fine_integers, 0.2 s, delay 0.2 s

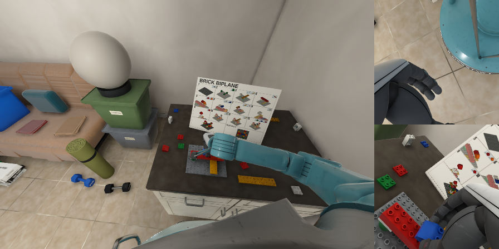R 381 -182 999, 0 0 -100, 97 -25 0, 25, tips 16 26 124, 20 66 125, 4 66 125. L -75 280 557, -69 6 -72, -73 -3 69, 52, tips 15 -13 124, 21 -80 125, 4 -80 125. Base. Head -14 47. Camera 108 -20 1500, 66 -17 -73, -25 -97 0
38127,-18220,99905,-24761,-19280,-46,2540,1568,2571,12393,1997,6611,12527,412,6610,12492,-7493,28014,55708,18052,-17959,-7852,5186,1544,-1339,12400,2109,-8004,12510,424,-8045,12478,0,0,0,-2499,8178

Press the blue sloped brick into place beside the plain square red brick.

38091,-18590,98784,-25776,-17892,-18,1047,1874,5577,11295,1984,4550,11813,431,5605,12113,-7520,28013,55714,18050,-17955,-7857,5186,1477,-1325,12374,2105,-8023,12512,425,-8064,12482,10,-1,0,-2499,8178
